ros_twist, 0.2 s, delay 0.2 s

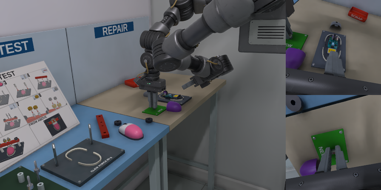R 498 41 28, 0 0 -100, 99 -12 0, 11. L 401 -111 78, 82 -10 -56, -12 -99 0, 0. Base. Camera 5 1054 474, 45 -83 -33, -89 -46 -5

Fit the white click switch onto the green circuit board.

right_twist: {linear: {x: 0.006, y: -0.064, z: 0.095}, angular: {x: 0.00, y: 0.00, z: 0.00}}
right_gripper: {position: 0.000}
left_twist: {linear: {x: 0.000, y: 0.000, z: 0.000}, angular: {x: 0.00, y: 0.00, z: 0.00}}
left_gripper: {position: 0.001}
cmd_vel: {linear: {x: 0.000, y: 0.000}, angular: {z: 0.00}}
